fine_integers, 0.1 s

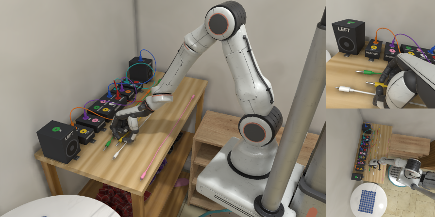R 592 148 838, -2 42 -91, 100 8 1, 1, tips 25 49 155, 26 81 157, 9 62 105, -14 57 94, -30 56 84. Base. Camera -112 773 1620, 50 -67 -55, -80 -60 1
59163,14784,83838,-19009,-20559,-4314,62,2512,4920,15477,2595,8050,15732,882,6175,10508,-1377,5740,9354,-3013,5588,8432,0,0,0

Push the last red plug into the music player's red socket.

59142,14791,83741,-19007,-20564,-4318,8,2512,5720,15178,2695,7250,15332,882,6174,10308,-1377,5740,9154,-3013,5588,8232,3,-2,-3
